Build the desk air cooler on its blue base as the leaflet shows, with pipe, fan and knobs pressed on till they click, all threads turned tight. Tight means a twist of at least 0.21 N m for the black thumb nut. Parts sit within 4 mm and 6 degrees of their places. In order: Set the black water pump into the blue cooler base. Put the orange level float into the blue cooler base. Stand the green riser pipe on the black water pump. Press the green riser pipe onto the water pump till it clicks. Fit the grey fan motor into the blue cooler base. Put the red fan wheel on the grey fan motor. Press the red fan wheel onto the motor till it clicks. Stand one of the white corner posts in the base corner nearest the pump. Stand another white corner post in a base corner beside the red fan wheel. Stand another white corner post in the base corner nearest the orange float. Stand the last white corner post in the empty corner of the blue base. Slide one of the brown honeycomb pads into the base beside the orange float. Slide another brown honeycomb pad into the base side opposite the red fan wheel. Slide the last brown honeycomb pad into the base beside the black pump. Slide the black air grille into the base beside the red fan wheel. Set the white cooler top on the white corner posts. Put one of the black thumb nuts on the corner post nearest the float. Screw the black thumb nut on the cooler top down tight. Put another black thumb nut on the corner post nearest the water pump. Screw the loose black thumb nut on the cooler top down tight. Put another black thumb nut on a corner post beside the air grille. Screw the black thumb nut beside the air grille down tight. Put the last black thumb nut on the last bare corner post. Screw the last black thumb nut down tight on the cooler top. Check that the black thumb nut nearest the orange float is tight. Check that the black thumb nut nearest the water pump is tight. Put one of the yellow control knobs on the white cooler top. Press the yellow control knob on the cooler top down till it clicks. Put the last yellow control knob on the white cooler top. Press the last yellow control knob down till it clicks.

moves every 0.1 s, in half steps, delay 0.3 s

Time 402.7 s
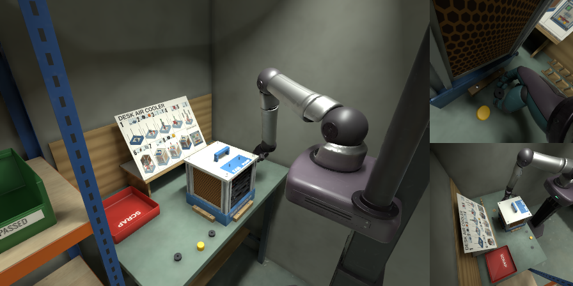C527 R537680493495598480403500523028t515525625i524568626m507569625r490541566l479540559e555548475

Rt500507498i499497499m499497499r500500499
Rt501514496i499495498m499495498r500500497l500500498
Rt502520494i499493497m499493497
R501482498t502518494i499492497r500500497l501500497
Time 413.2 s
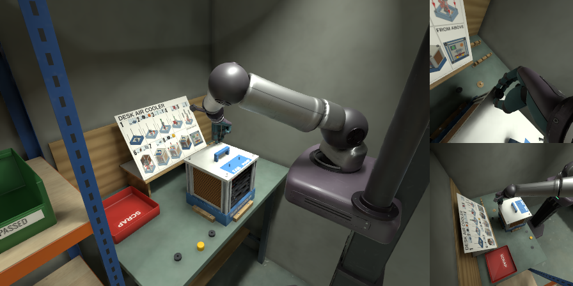C527 R506621495499600499547501588023t515525624i524563626m506563626r490540566l479539560e510535390

R505498499499652497500t503516496i499492498r500500497l501500497
R505498499498652499500m500490496r500500497
R504498500498652499500r500500497l500500498
R504498500497650501500r500500497l500500498e545486656
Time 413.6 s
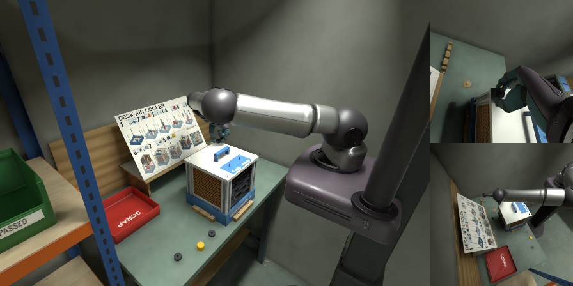C527 R506622495499600500595501531020t514528624i524563625m506563625r490540563l479539557e506550401

R504498500497650501500e558460648
R504496500496650502500i498492497r500501498l500501498e567436632
R503496502496652502500e571428611
R503496502499652502500
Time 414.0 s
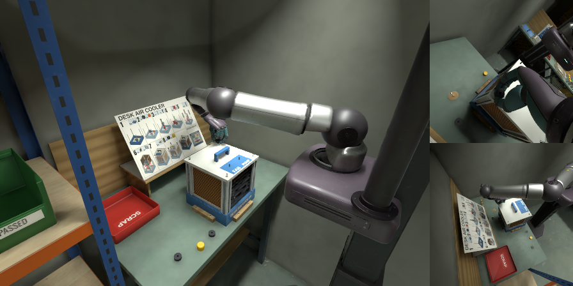C527 R506622495500600501589500455019t515528624i524563625m506563625r491540559l479539554e509553423

R503496502499652502500r499501499l500501499
R502496501499652502500
R503496502499654502500
R503496502499654502500r500502499l500501499
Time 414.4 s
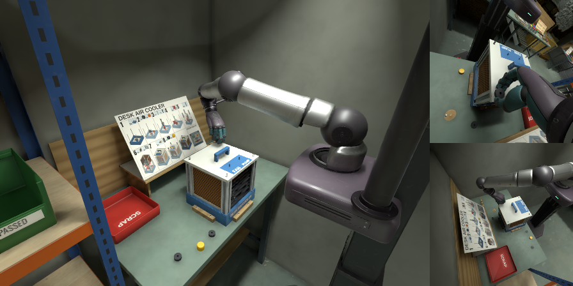C527 R506622495500600500532500405019t514528624i524562625m506563625r491540557l479540552e518543440

R502496504499654502500
R502496504501654503500
R503496502502654501500
R505496503502654501500
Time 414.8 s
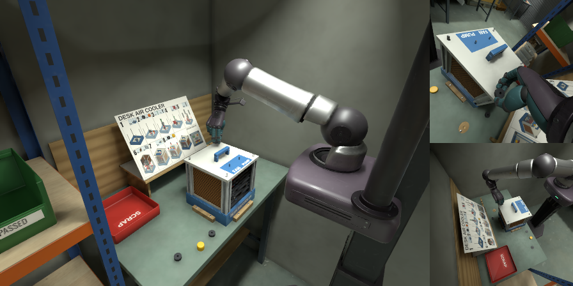C527 R506622495501600500456500410020t514528624i524563625m506563625r490542556l478541551e522535442

R505496503500652500500
R506498501500652500500
R506498501500652500500
R506498501500650500500e485468378
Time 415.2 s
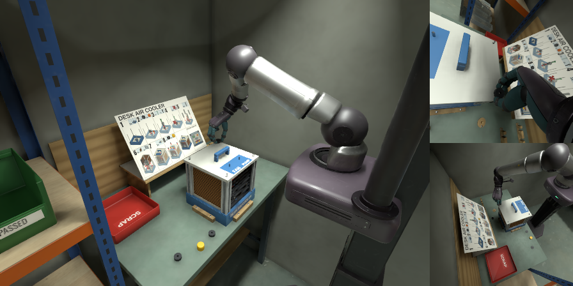C527 R506622495500600500405500468020t516529624i524563625m506563625r490543556l478542551e522524433

R507496500502646501500t500515496i499492498m500493497
R507498500501638498500t499514496
R507496500503608499500t499512497i499493498m500494498e511470436
R506496501503568499500t500513496m500492497
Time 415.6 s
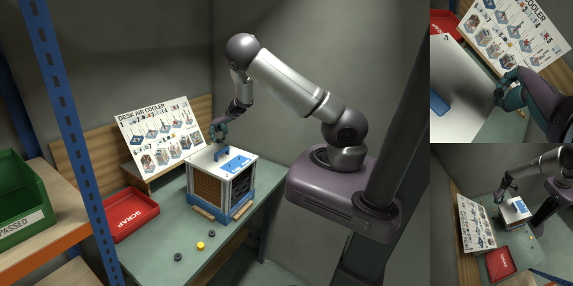C527 R506622495500600499411501545019t516528624i524563625m506562625r490543556l478542551e521516418

Rt501515496i498491498m500491497
hold
hold
Rt502516495i498491497m499490496
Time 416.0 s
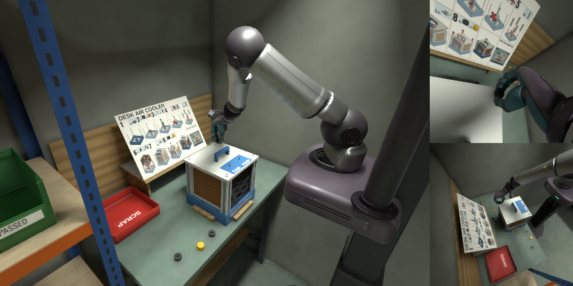C527 R506621495500600499453501589020t515529624i524563625m506563626r490543556l478542551e521512406

R504498500
Rt501515496i498492497m499492497
R504496500500496500500t500507499i499496499m500496499
R504494500500492500500t500499500i500501500m501501500
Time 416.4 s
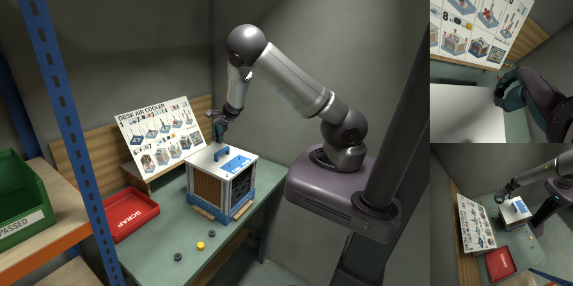C527 R506621495500600500459500591020t515528624i524563626m506563626r490543556l478542551e522512405

R504494500500476500500t500497500i500502500m501503500
R503496499500454500500t499496500i500504500m500504500
R503498499500420500500t499493500i500508500m500509499r500498502l500499501
R502498501500386500500t500496500m500507499r500498506l501498505e501520580
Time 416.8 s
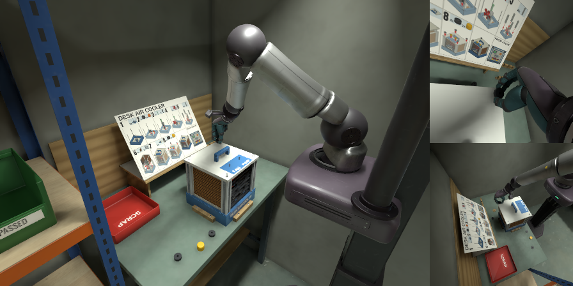C527 R506621495500600500458500591021t515527625i524564626m506564626r490543556l478542551e522512405

R501498503501362503500i500504500m500504500r500500505l500498504
R503498502501348503500i500500499r500499503l501498504
R504498500501342503500m500499500r500500502l501498503e514544623
R507498500499340502500t500501500i500499500r500500502l501499503
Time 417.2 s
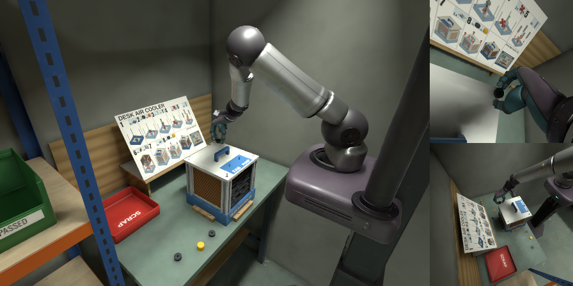C527 R506621495501600499431501572035t515521625i524572626m506572625r490541558l478541552e522513410

R508498498499338502500r500500502
R508498498497340501500r500500502
R508498498497340501500r500500502l500500501
R507500500497340501500r500500502
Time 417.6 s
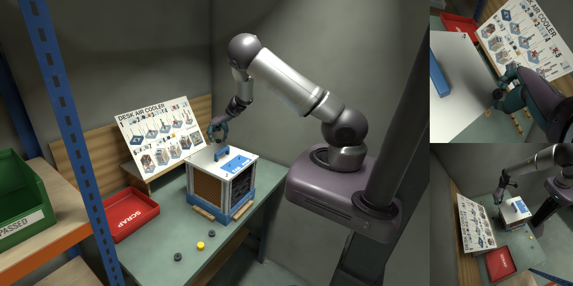C527 R505621495501600501400501501035t515522624i524572625m506572626r490541563l479538557e523518427

R507500500497340501500l500501501
R505500499498340499500
R504498498498342499500
R503498499498342499500
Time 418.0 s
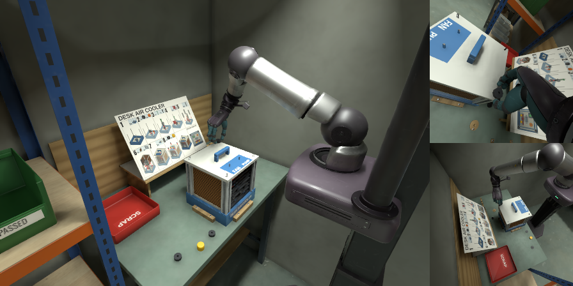C527 R506621495500600501432501427034t515522624i524571626m506572625r490541565l479538559e524528440

R503498499498342499500
R500498500500342500500
R501498498500342500500
R499498497500342500500e449502392
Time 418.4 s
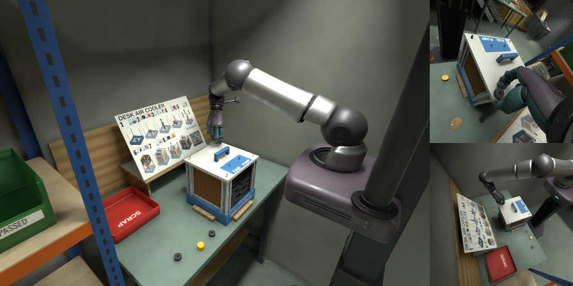C527 R506621495499600500509500400034t515522624i524571626m506572625r490541566l479539559e522538443

R501498498501340498500e441512359
R501498498501340498500e440530330
R501498498501340498500e446544315
R503494499503340499500e464536314
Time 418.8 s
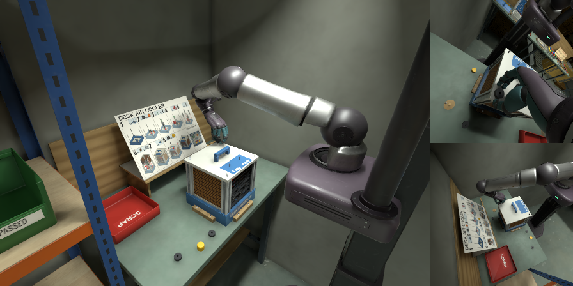C527 R506621495499600500579501438034t515522624i524571626m506572625r490541566l479539559e516541433

R504492500503340499500
R503490502504340500500
R506492501504340500500
R506496501503340502500
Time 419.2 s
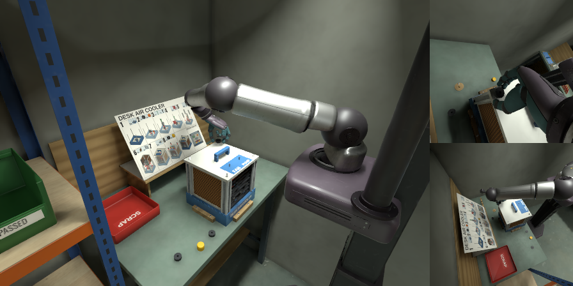C527 R506622495499600498599501516034t515522624i524571626m506572625r490541566l479539559e507545408

R507498500504364500500
R505500499504396500500
R505500499506436501500
R504500498503466502500
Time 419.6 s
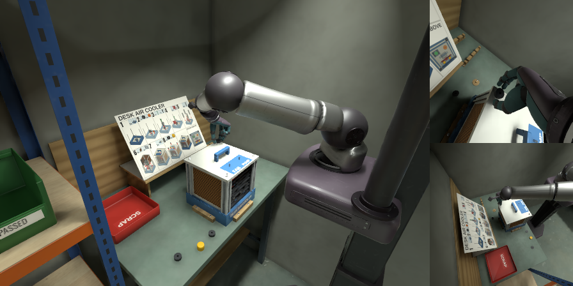C527 R506621495500600497554502584034t515522624i524571626m506572625r490541566l479539559e510535391

hold
hold
R503498499
hold
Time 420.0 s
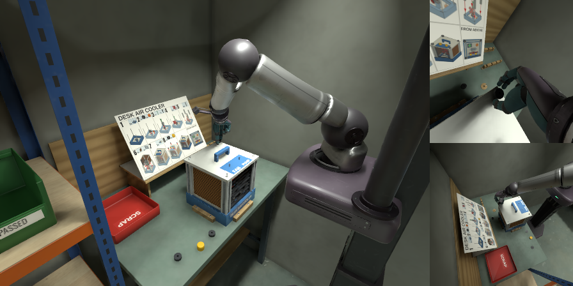C527 R506621495500600499512501599034t515522624i524571626m506572625r490541566l479539559e517519396

Rt500503500i500497500m500497500
Rt500505500i500494500m500495500
R504500500t500505500m500495500
R504500500502500501500t500505500i500494500m500495500
Rt500505500i500494500m500495500
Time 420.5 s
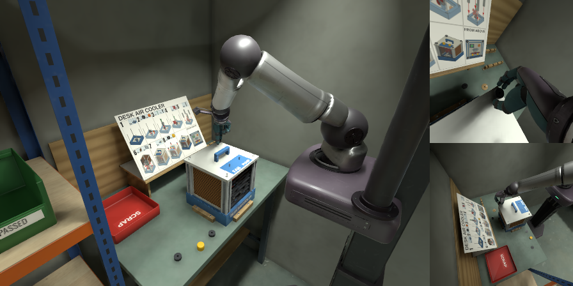C527 R506621495500600500509500600033t515523624i524571626m506571625r490541566l479539559e518517397

R504500500500516500500t500499500i500494500m500495500
R504502500500540500500t500503499i500498499m500499499
R503502499500576500500t500510497i499496498m500497498r500500499l500500499
R501500498500608500500t501518495i498494497m499494497r500500497l500500497
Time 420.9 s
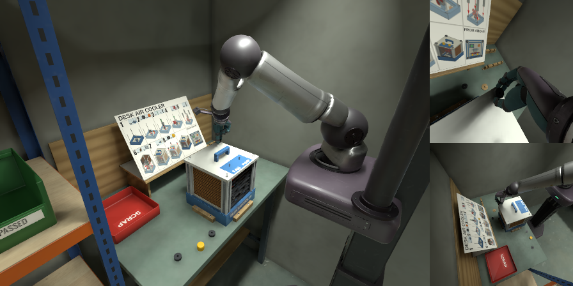C527 R506621495500600500509500600022t515527625i524564626m506565626r490541566l479539559e518517397

R501498498500632500500t502519495i498492498m499492497l501500497
R503498499501646498500r500500497
R504498500501652498500r500500497l501501498
R504498500499654497500i499491497l500500498
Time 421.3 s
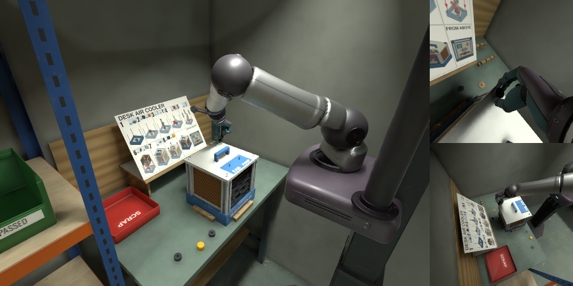C527 R506622495499600499538501592020t515528624i524563625m506564625r490541565l479539558e511531390

R504498500498654499500r500500497l500500498
R504498500498654499500t503516495l500500498
R504498500498654499500r500501497l500501498
R504498500498654499500
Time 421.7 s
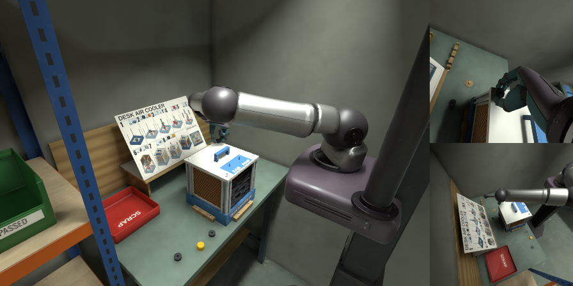C527 R506622495499600500591501540019t514529624i524563626m506564625r490541561l479540555e506548398

R504498500497654501500e553474647
R504498500497654501500r499501498l500501499e566446638
R504496500498654503500e574418625
R504496500498654503500
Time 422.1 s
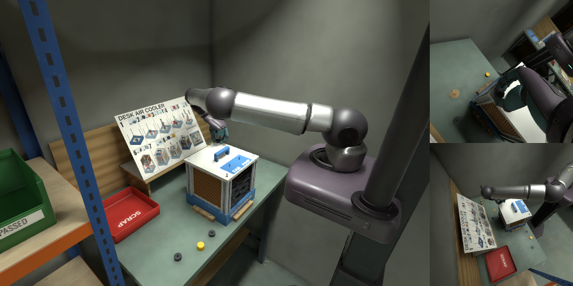C527 R506622495500600501593500462019t514529624i525562625m506564625r491541558l479540553e508553421

R502496501498656503500
R502496501498656503500t505518495i498493498r500501499l500500499
R502496501499656502500
R502498501499656502500
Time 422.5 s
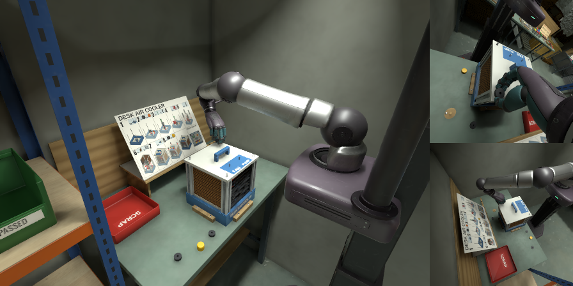C527 R506622495501600501538501408019t514529624i524561625m506564625r490542556l478541552e518544439

R502498501501656503500
R502498501501656503500
R504496500501656503500
R503498499502656501500
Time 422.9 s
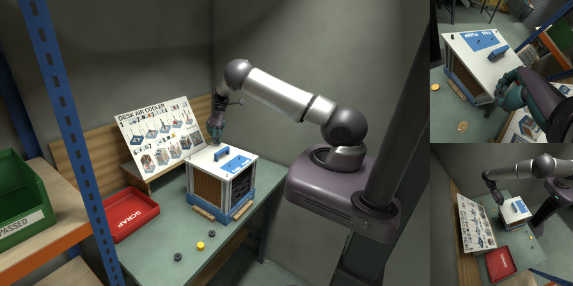C527 R506622495501600500461500408019t515529624i524562625m506564625r490543556l478541551e522535442

R504498500500656500500
R504498500500654500500
R504498500502654501500
R504498500502652501500t501517495i498491497e485466378
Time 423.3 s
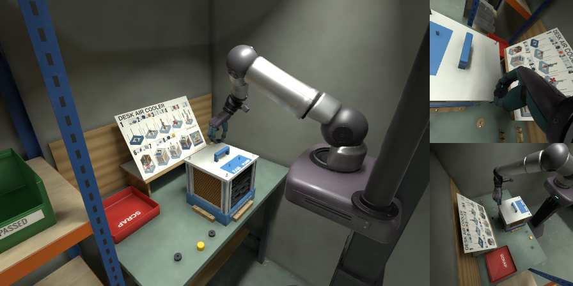C527 R506622495500600500406500465019t516529624i524562625m506564625r490543556l478541551e523524434

R505496499502622501500
R505496499502580501500
hold
hold
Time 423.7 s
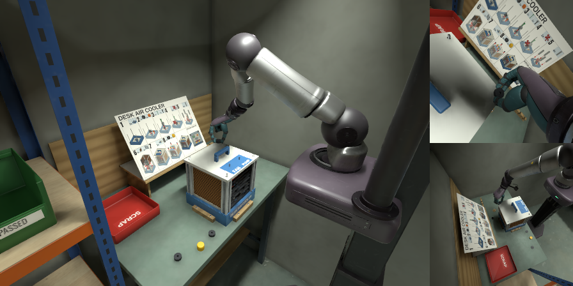C527 R506622495500600499410500543019t516529624i524562625m506563625r490543556l478541551e521516418

hold
hold
R503494499500496500500t502515495i498492497m500493497
R503492499500490500500t501507499i499496499m500497499
